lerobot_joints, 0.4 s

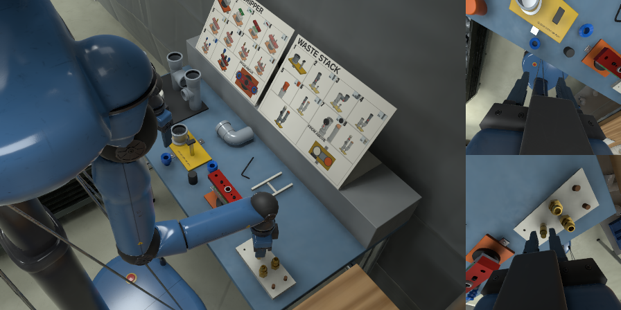R joints 21 -12 101 0 -89 19, 341 -313 70, 0 0 -100, -64 -77 0, 24. L joints -18 -12 124 0 -113 28, 338 132 201, 0 0 -100, 18 -98 0, 57. Torso joints 795. Base. Camera -120 -689 1204, 44 47 -77, 72 -69 0
{"right_j1.pos": 20.5, "right_j2.pos": -11.7, "right_j3.pos": 100.6, "right_j4.pos": -0.1, "right_j5.pos": -89.1, "right_j6.pos": 19.1, "right_grip.pos": 26, "left_j1.pos": -18.1, "left_j2.pos": -11.6, "left_j3.pos": 124.2, "left_j4.pos": 0.0, "left_j5.pos": -112.7, "left_j6.pos": 28.3, "left_grip.pos": 60, "t1.pos": 795.2, "forward.pos": 0.0, "left.pos": 0.0, "turn_left.pos": 0.0}

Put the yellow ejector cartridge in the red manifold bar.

{"right_j1.pos": 20.5, "right_j2.pos": -11.6, "right_j3.pos": 99.7, "right_j4.pos": -0.1, "right_j5.pos": -88.3, "right_j6.pos": 19.1, "right_grip.pos": 0, "left_j1.pos": -18.1, "left_j2.pos": -11.6, "left_j3.pos": 124.2, "left_j4.pos": 0.0, "left_j5.pos": -112.7, "left_j6.pos": 28.3, "left_grip.pos": 60, "t1.pos": 795.2, "forward.pos": 0.0, "left.pos": 0.1, "turn_left.pos": 0.0}
